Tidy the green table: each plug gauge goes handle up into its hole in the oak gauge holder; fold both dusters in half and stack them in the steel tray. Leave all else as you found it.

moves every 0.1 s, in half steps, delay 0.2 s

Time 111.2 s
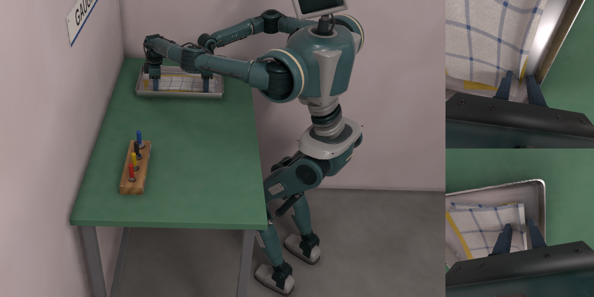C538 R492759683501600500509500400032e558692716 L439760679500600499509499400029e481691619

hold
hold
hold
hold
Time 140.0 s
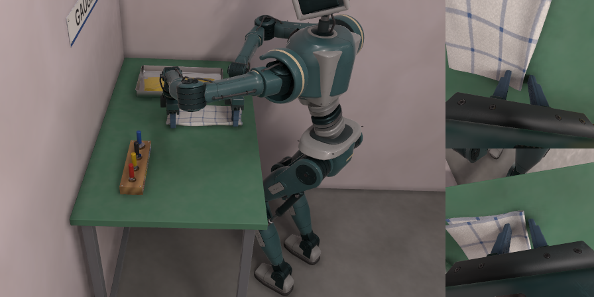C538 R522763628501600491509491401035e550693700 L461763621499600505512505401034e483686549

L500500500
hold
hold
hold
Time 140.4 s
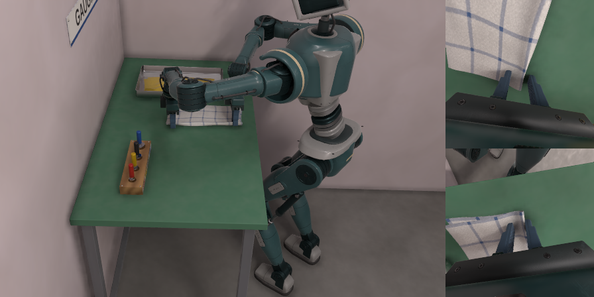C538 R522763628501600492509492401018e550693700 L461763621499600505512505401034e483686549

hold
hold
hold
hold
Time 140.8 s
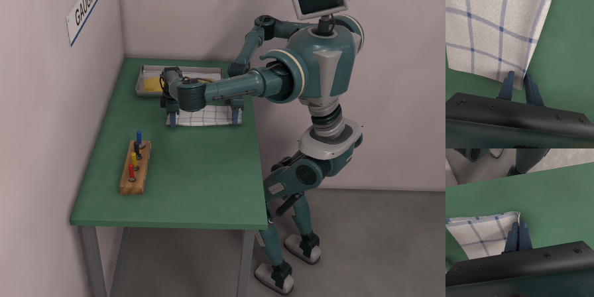C538 R522763628501600492509492401002e550692700 L462763621499600505512505401018e483686549

hold
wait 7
R501502503
hold
R500500500
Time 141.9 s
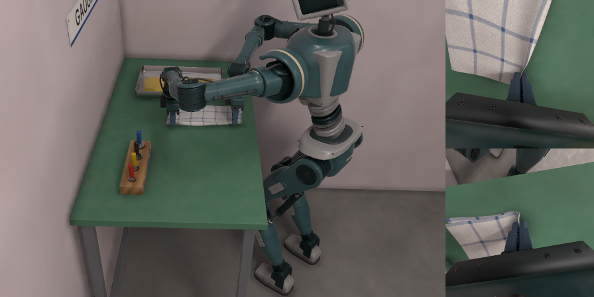C538 R522763628501600492509492401002e550692700 L462763621499600505512505401002e483686549

hold
R500496500 L500496500
R501476504 L501476504
R499452508 L499452508503500499500
R500428513 L500428513506500500500
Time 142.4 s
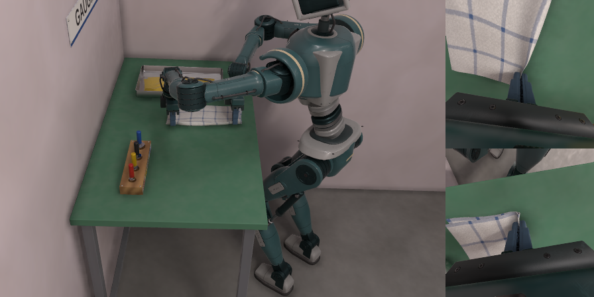C538 R522763628501600492509492401002e550692700 L462763621499600505512505401002e483686549

R501414515500498500500 L499414515506502500500e508474490
R501408517500496500500 L501406515506502500500
R500408519 L501406517506500500500
R496410526502498501500 L496408524508500502500
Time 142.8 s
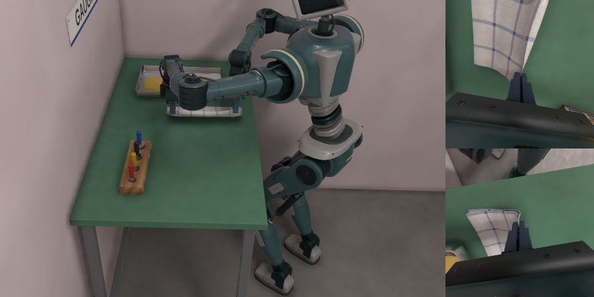C538 R522749630500600492509492401002e551685703 L461749623499600509511509401002e484683548

R493416535508500502500 L490414537510502503500
R485428552513502504500 L483426558513502504500
R478442567519502506500 L478442575516502508500
R470454579525502508500 L471454587518502510500
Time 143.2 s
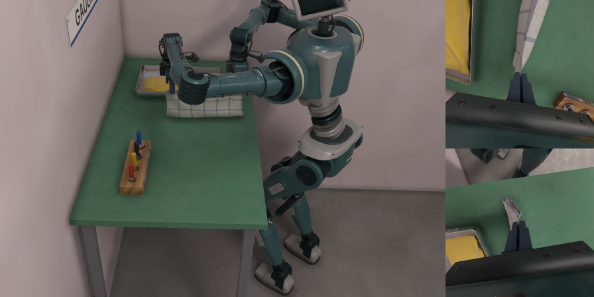C538 R521730636499600494510494401002e554675707 L461729629498599515510515402002e484678549

R469464587529502509500 L469464595520500509500e481476557
R468472591528502511500 L468472599520500509500
R468476593528502511500 L467476601522500509500
R466484596529502509500 L468484603522500509500
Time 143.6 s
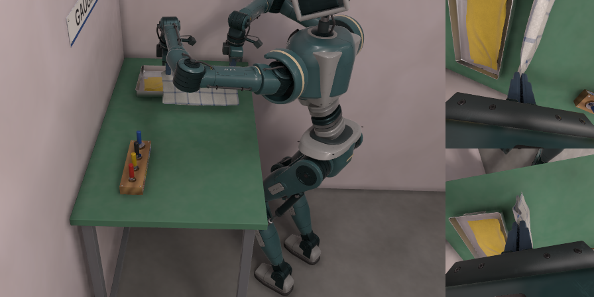C538 R515719652494599510509511401002e558666710 L455719647493596527508527404002e480673560

R466488598529500509500 L468488605522498509500
R467492601529498509500 L467494607522498511500e490498570
R469496601529498509500 L467498607522498509500e493498572
R469500601529500509500 L467502607522498509500
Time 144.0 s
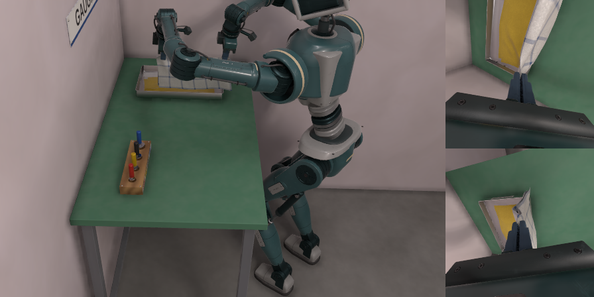C538 R508715672487595530507531405002e563661714 L448715668487590540506542409002e476672574

R469502601529500509500 L467502607522498509500
R467500601529498509500 L467502607522498509500
R468500599529498509500 L468502605522496509500
R471498596527498509500 L469502601522496509500
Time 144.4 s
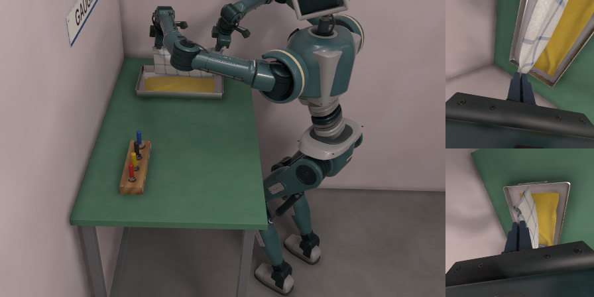C538 R502715694481585549505550414002e566659719 L441714691481582554504555417002e475673591

R473498588524498510500 L470502591520498509500
R478498567518498508500 L476502572515498507500
R486500544513498504500 L484502549511498506500e515508545
R493500523508500502500 L490502524
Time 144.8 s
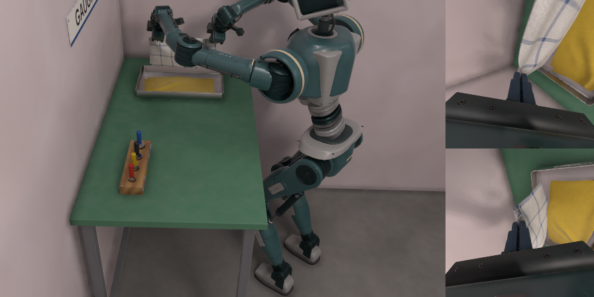C538 R495715715475573564502566425002e569660722 L435714713475572565502567426002e478679608

hold
hold
hold
hold
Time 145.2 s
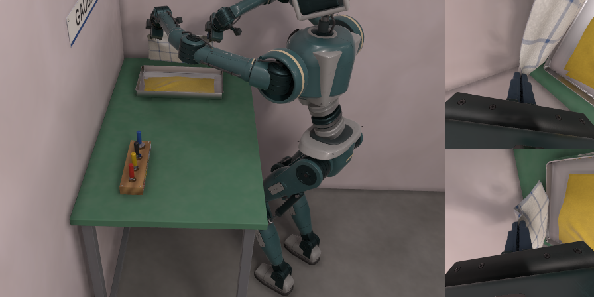C538 R493715721473568568501571429002e570660723 L433715720473568568501571429002e480680614

hold
hold
hold
hold
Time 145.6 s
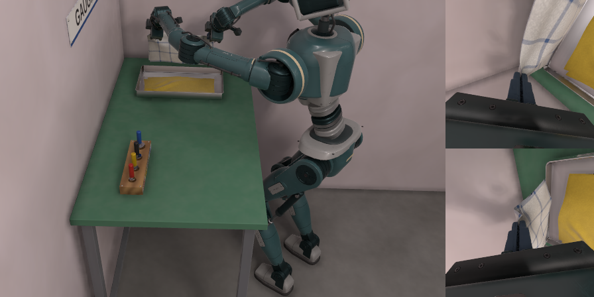C538 R493715721473568568501571429002e570660723 L433715719473568568501570429002e480680614

hold
hold
hold
hold
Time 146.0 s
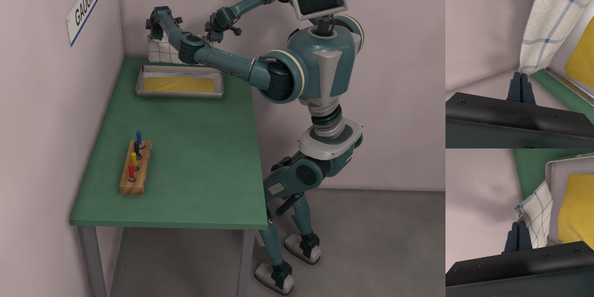C538 R493715721473568568501571429002e570660723 L433715719473569568501570429002e480680614

hold
hold
hold
hold
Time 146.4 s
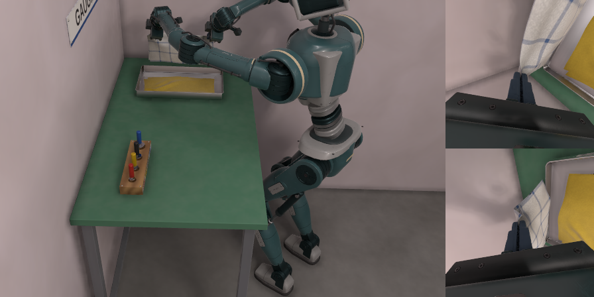C538 R493715721473568568501571429002e570660723 L433715719473569568501570429002e480680614

hold
hold
hold
hold
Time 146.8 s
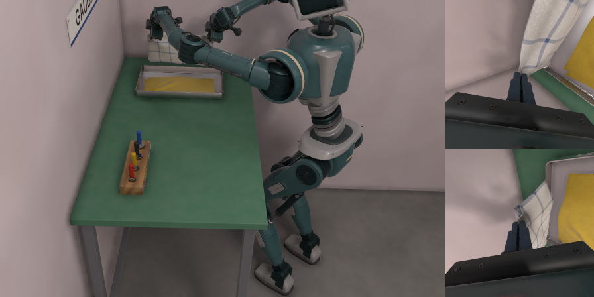C538 R493715721473568568501571429002e570660723 L433715719473569568501570429002e480680614

hold
hold
hold
hold
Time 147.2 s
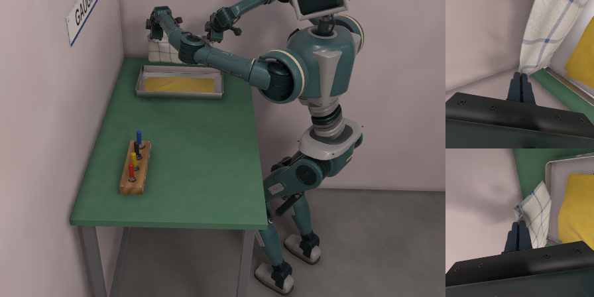C538 R493715721473568568501571429002e570660723 L433715719473569568501570429002e480680614

hold
hold
R501522496 L501522496
R501546492 L501546492
